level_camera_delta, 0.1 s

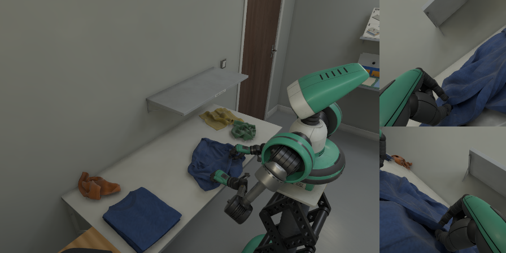R 253 1124 1404, -62 78 13, -76 -63 14, 0, tips 15 37 124, 17 55 125, 7 43 69, -10 41 61, -22 40 56. L 122 1136 1214, -49 77 41, 59 64 -50, 0, tips 15 -35 124, 16 -57 125, 7 -44 69, -10 -41 62, -22 -40 56. Base. Camera 1170, -1 53 85, 100 2 0

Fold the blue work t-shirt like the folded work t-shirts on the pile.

Rt500499500i500501500m500500502r500500502l500500501 L500500500500500500505t499504501i499495501m500500505r500501504l500501503 B500500500
